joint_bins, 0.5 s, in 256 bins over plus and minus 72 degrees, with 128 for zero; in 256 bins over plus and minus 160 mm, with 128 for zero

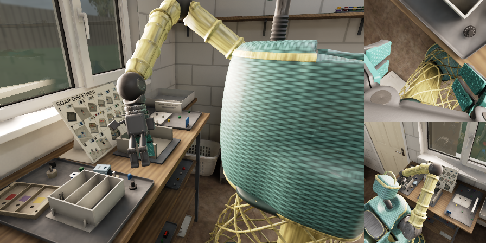R joints 129 -8 69 115 -39 -41 58, 333 323 1045, -29 18 -94, 51 -80 -31, 112. Torso joints 672. Base. Camera -56 735 1397, 48 -79 -37, -85 -52 -1

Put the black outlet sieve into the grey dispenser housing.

128 128 127 127 105 113 146 255 128 128 128 128
